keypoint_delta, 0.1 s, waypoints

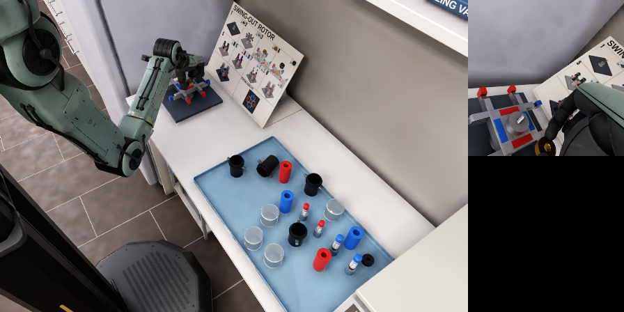R -172 828 993, 2 100 3, 37 -3 93, 10, tips 23 35 129, 24 75 131, 9 54 75, -14 51 67. Base. Camera 949, -1 79 62, 100 2 0

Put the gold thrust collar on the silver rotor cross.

R488500525503499511493500492t501513494i502486493m500500501r500500500 B500500500
